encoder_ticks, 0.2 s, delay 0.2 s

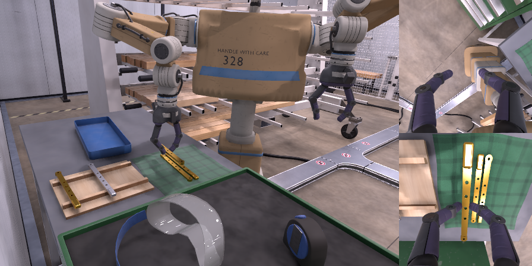R joints 99 38 -112 119 -72 -2 40, 329 -256 79, 0 0 -100, -63 77 0, 12, tips 0 -14 146, 0 14 146. L joints 129 31 -114 125 -69 25 -88, 318 220 223, 0 0 -100, 0 -100 0, 50, tips 0 34 146, 0 -33 147. Torso joints 570. Base. Camera 1111 -99 459, -92 -7 -37, -9 99 5
3176,2475,769,3399,1234,2022,2505,12,0,-14,146,0,14,146,3515,2400,751,3473,1265,2330,1047,50,0,34,146,0,-33,147,570,0,0,2048

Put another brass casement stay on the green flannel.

3125,2416,768,3431,1245,1961,2592,0,0,-1,139,0,-9,136,3515,2400,751,3472,1265,2330,1047,50,0,34,146,0,-32,147,570,0,0,2048
